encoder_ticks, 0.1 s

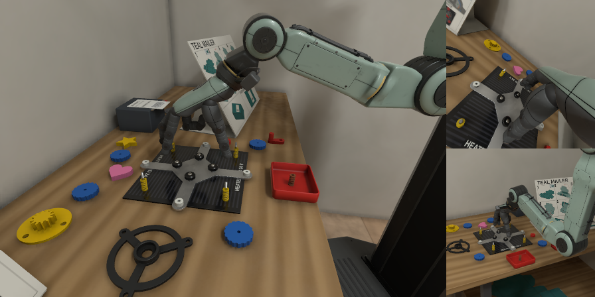R joints 10 3 107 -6 -73 9, 587 -88 63, 0 0 -100, 95 -32 0, 115, tips 19 -13 147, 31 125 149, 8 126 150, -13 48 79. Torso joints 664. Camera 611 375 317, -16 -86 -48, -99 17 2
2160,2078,3266,1984,1217,2147,115,19,-13,147,31,125,149,8,126,150,-13,48,79,664

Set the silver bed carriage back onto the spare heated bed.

2162,2073,3245,1988,1243,2142,115,19,-13,148,31,125,149,8,126,150,-13,48,80,664
